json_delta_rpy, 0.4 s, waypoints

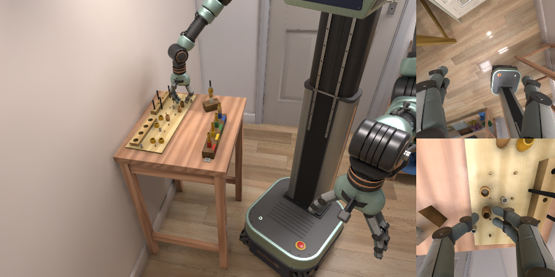R 199 -574 50, 2 -3 -100, 48 -87 4, 23, tips 0 -20 146, 12 20 147, -12 20 147. L 524 334 269, 0 0 -100, 0 -100 0, 126, tips 0 75 145, 12 -74 147, -12 -74 147. Base. Camera 972 410 850, -52 -56 -65, -69 72 -6

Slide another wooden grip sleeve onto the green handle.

{"right": {"position": {"x": 0.1, "y": 0.4, "z": -13.6}, "rotation": {"roll": 0.0, "pitch": 0.1, "yaw": 0.0}, "thumb": {"thumb_x": 0.0, "thumb_y": 0.4, "thumb_z": 0.0}, "index": {"index_x": 0.0, "index_y": -0.4, "index_z": 0.0}, "middle": {"middle_x": 0.0, "middle_y": -0.8, "middle_z": 0.0}}, "left": {"position": {"x": 0.1, "y": 0.1, "z": -0.1}, "rotation": {"roll": 0.0, "pitch": -0.1, "yaw": 0.0}}, "base": {"forward": 0.0, "left": -0.1, "turn_left": 0.0}}
